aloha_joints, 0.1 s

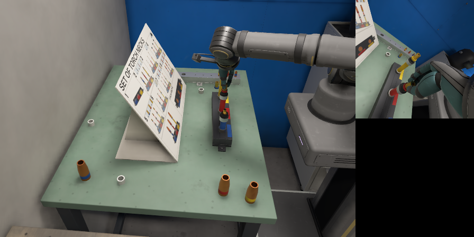R joints 106 -59 92 102 22 82 93, 419 -2 154, 0 -1 -100, -39 -92 0, 6, tips 12 29 104, 20 47 105, 5 48 105. Torso joints 569. Base. Camera 515 742 627, 6 -76 -64, -100 -7 0
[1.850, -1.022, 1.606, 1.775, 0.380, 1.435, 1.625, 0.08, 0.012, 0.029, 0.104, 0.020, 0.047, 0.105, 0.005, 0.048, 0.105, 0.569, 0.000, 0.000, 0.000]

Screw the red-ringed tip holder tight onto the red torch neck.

[1.959, -1.061, 1.630, 1.672, 0.432, 1.597, 1.770, 0.00, 0.014, 0.039, 0.101, 0.019, 0.041, 0.103, 0.005, 0.043, 0.103, 0.569, 0.000, 0.000, 0.000]
